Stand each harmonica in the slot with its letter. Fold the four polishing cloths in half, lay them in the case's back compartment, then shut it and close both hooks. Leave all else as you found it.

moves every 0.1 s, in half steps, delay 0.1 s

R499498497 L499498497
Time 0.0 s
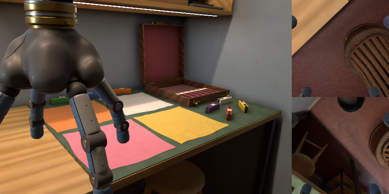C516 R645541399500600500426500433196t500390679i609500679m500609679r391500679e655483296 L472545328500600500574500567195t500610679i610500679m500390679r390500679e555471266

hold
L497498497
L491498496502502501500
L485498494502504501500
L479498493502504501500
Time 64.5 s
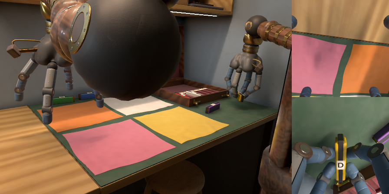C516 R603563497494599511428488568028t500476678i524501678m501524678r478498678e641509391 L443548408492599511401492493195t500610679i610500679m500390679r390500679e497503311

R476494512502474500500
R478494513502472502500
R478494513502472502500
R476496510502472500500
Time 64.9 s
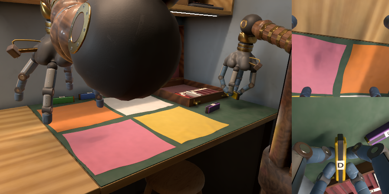C516 R598562500491599510415487552028t500476678i524501678m501523677r478498677e638509395 L443548408492599511401492493195t500610679i610500679m500390679r390500679e497503311

R476494510502474500500
R478494513502474502500m493492496r510506495
R478494513502474502500
R476494512502474500500
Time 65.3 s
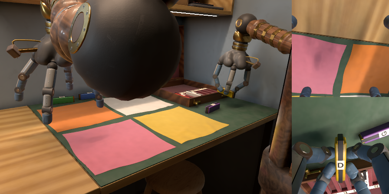C516 R592561503488599509407486533028t500476678i524501678m501523677r478498677e634510399 L443548408492599511401492493195t500610679i610500679m500390679r390500679e497503311

R476496514502476500500
R475496520500480500500
R472496526500484500500
R468498536502490500500
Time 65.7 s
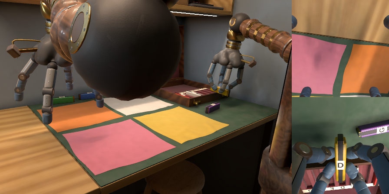C516 R586560507487599507402486516028t500476678i524501678m501523677r477498677e629510404 L443548408492599511401492493195t500610679i610500679m500390679r390500679e497503311

R465500541502494500500t501509495m492492496r510507495
R465502545
R462502549500500500500
R464500547
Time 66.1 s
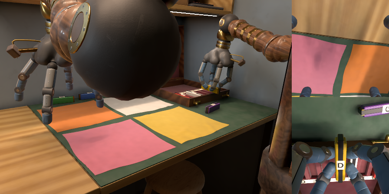C516 R578561517486599507402485512028t500476677i523501677m501524677r477499677e619510413 L443548408492599511401492493195t500610679i610500679m500390679r390500679e497503311

R467500543
R474500535
R480498525
R490498515
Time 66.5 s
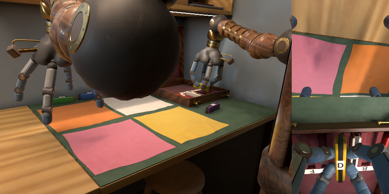C516 R571561526486599506402486512028t500476677i523501677m501524677r477499677e609508422 L442548408492599511401492493195t500610679i610500679m500390679r390500679e497503311

R495498507
hold
Rt501509495r510508495
hold
hold
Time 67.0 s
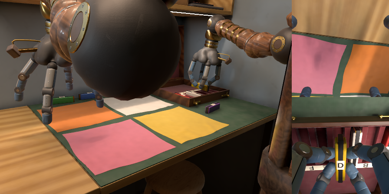C516 R569561528486599507402486512028t500476677i523501677m501524677r477499677e607507424 L443548408492599511401492493195t500610679i610500679m500390679r390500679e497503311

R502500498
hold
R502504498
R502508498498500498500
R502508500
R502508500498498498500
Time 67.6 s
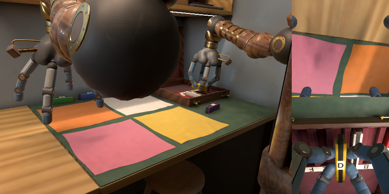C516 R570563527487599506402486512028t500476677i523501677m501524677r477499677e607507424 L443548408492599511401492493195t500610679i610500679m500390679r390500679e497503311

R502510500497498495500
R500510500
R500508500498500498500
R502508498
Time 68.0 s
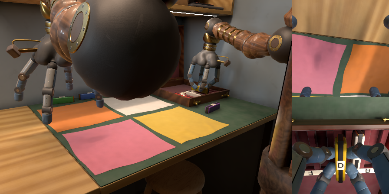C516 R570565528489599504401489511028t500476677i523501677m501524677r477499677e606507425 L443548408492599511401492493195t500610679i610500679m500390679r390500679e497503311

R502508498
R502510498
R502510498
R502510498
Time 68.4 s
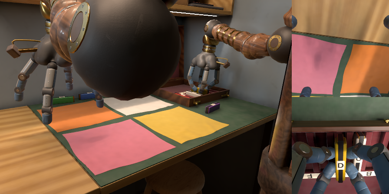C516 R570567528490599504401490511028t500476677i523501677m501524677r477499677e605507425 L443548408492599511401492493195t500610679i610500679m500390679r390500679e497503311

R502508500
R500506500
hold
hold
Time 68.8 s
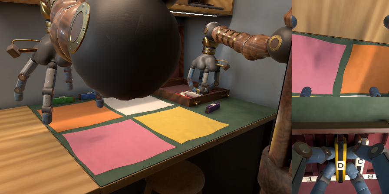C516 R570570528490599504401490511028t500476677i523501677m501524677r477499677e606507425 L443548408492599511401492493195t500610679i610500679m500390679r390500679e497503311

R502502498
hold
hold
Ri491496495m496492496r508504496
Rt500504498i496496498m497496498r504503498
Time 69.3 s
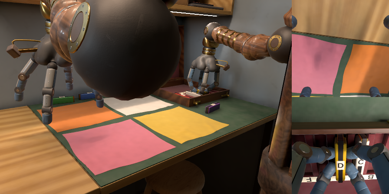C516 R570570528490599504401490511028t500476677i523501677m501524677r477499677e605507425 L443548408492599511401492493195t500610679i610500679m500390679r390500679e497503311

Rt500499500i500499500m500501500r500501500
Ri501499500r499500500
R500500498t500498500i502499500m500502500r498501500
Rt500498500i503499500m499502500r498501500
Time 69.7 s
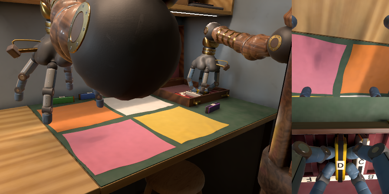C516 R570570528490599504401490511031t500475677i524502677m502525678r476498678e605507425 L443548408492599511401492493195t500610679i610500679m500390679r390500679e497503311

Rt500498500m499502500r498501500
hold
Ri503499501
Rt500499500i504499502
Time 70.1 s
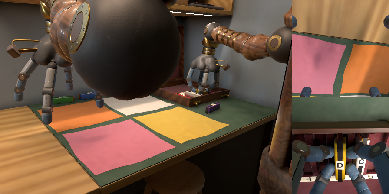C516 R570570528490599504401490511034t500473677i524501676m501527678r474498678e605507425 L443548408492599511401492493195t500610679i610500679m500390679r390500679e497503311

R502500498
R502498498
R502496498i505500502
R502490498
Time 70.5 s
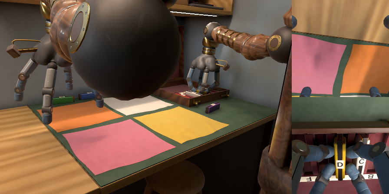C516 R570569528490599504401490511036t500472677i526501677m501527678r474498678e605507425 L443548408492599511401492493195t500610679i610500679m500390679r390500679e497503311

R502482498
R502484498t500501500i501500500
Ri498500499
Rt500499501i499500500m500501501r498501501
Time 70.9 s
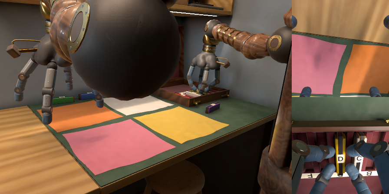C516 R570567528490599504401490511035t500473677i529501678m501527678r474499678e605507425 L443548408492599511401492493195t500610679i610500679m500390679r390500679e497503311

Rt500498501i501500500m499502501r497501501
Rt500498501m499502501
Rt500498501i502499501m499502501
R502498498r499501500
R502496498t500498500m500502500r498501500
